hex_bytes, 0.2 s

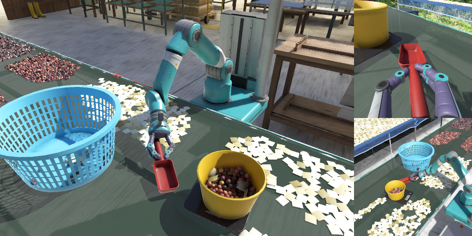R -58 557 625, 10 41 -91, -98 -12 -17, 11, tips 0 -13 122, 10 10 123, -10 16 123. Camera 608, -1 55 83, 100 2 0

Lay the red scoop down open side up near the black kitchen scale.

7937FA8327CF84B820FFF800800800800800800800800800
